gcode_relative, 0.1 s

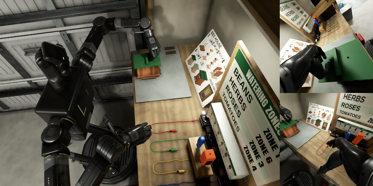R 367 -164 257, -19 46 -87, 92 39 0, 96, tips 15 -12 123, 21 106 124, 4 106 125, -13 107 122, -28 104 102. L 427 403 157, 5 -11 -99, -40 91 -12, 7, tips 18 -31 107, 18 -63 108, 6 -43 74, -10 -40 66, -22 -39 59. Base. Camera 486 -492 1015, -12 57 -81, 99 7 -9

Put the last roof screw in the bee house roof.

T1 G91 G1 X0.2 Y-0.4 Z-0.1
T2 G91 G1 X-6.2 Y14.0 Z6.3 A-1.0 B1.9 C5.5 S8.0
